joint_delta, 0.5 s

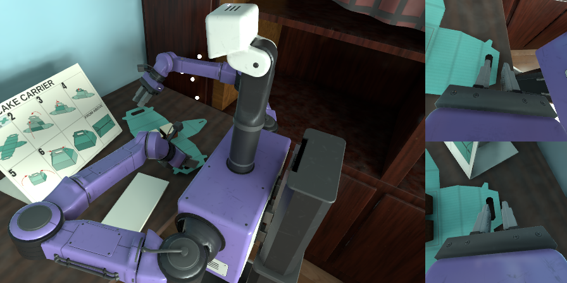R joints 103 66 79 82 104 71 -82, 622 -326 850, 38 54 -75, 90 -39 18, 27. L joints 97 23 87 121 101 52 -35, 258 -135 835, -33 -63 -71, -92 40 8, 27. Torso joints 555. Base. Camera -66 467 1525, 29 -70 -66, -90 -44 7

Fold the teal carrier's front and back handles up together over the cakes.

R479495497490511478489500 L495497472503493471503500 B500500500
